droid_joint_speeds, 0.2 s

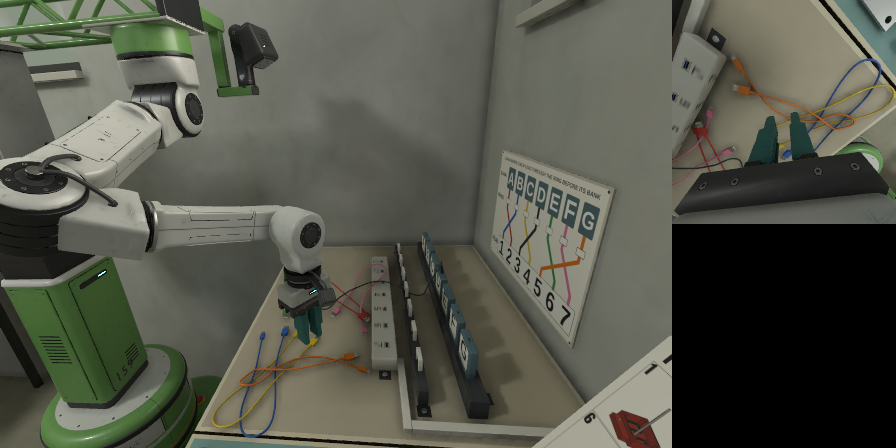R joints 91 77 -125 132 57 -74 -89, 627 -184 89, 0 0 -100, -67 -74 0, 20. Torso joints 505. Base. Camera 751 -680 514, -10 93 -36, 99 9 -6

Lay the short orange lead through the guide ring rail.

[-0.62, 0.06, 0.11, -0.39, 0.20, 0.17, -0.87, 0.78, 0.000, 0.000, 0.000, 0.00]
